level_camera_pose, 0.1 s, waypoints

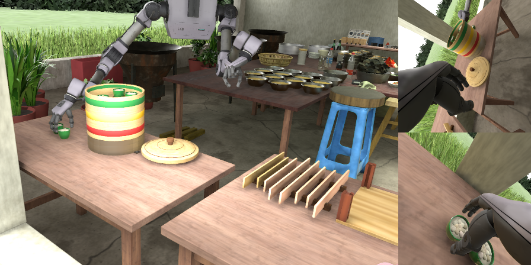R -660 655 1735, 0 100 0, -61 0 -79, 77, tips 15 0 125, 25 93 126, 5 93 126, -11 40 66, -27 37 59. L 190 391 1754, 7 94 -34, 98 1 22, 32, tips 15 -23 124, 23 -70 125, 5 -70 126, -11 -40 66, -27 -37 59. Base. Camera 711, 2 35 94, 100 -5 0
R335664684500600500439500421077t500500500i500500500m500500500r500500500l500500500 L548598688507594466598501522032t500500500i500500500m500500500r500500500l500500500 B500500500

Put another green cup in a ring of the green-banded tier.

R335667684500600500438500421067t500506500i499494500m500494500r500500499 L548598688507594467598500521032l500500499
